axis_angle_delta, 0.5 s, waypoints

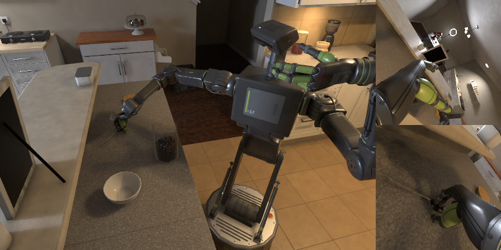R 323 -694 929, 1 0 -100, -14 -99 0, 27, tips 15 26 125, 24 68 125, 6 68 125, -10 40 66, -21 39 59. L 394 90 1526, -27 -96 10, -93 29 23, 96, tips 15 12 123, 23 -106 124, 6 -106 125, -10 -40 66, -21 -38 60. Camera 1005 161 1727, -69 -42 -60, -52 85 0

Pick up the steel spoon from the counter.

right position: -0.2 -0.6 -0.2; gripper: 1.0; thumb: 0.0 0.9 0.0; index: 0.0 -0.9 0.1; middle: 0.0 -0.9 0.0; ring: 0.0 0.0 0.0; little: 0.0 0.0 0.0
left position: 0.0 0.0 0.0; rotation: -0.52 -0.81 -0.27 0.1; thumb: 0.0 0.0 0.0; index: 0.0 0.0 0.0; middle: 0.0 0.0 0.0; ring: 0.0 0.0 0.1; little: 0.1 0.0 0.1
